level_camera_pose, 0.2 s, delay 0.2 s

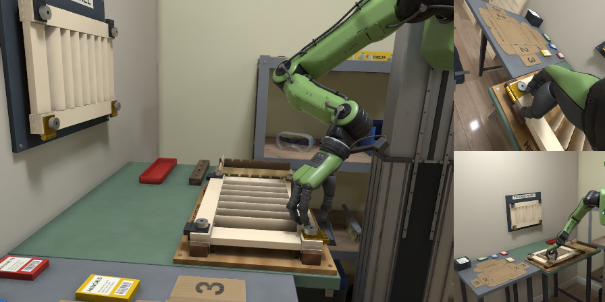R 191 296 670, 3 100 1, -88 3 -47, 36, tips 15 20 124, 23 69 125, 6 73 125, -10 40 66. Base. Camera 364, 1 23 97, 100 -4 0
R548574417503600501412503453036t500500500i500500500m500500500r500500500 B500500500

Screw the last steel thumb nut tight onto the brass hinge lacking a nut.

R551574417505600502413505451037i501502500m500499500
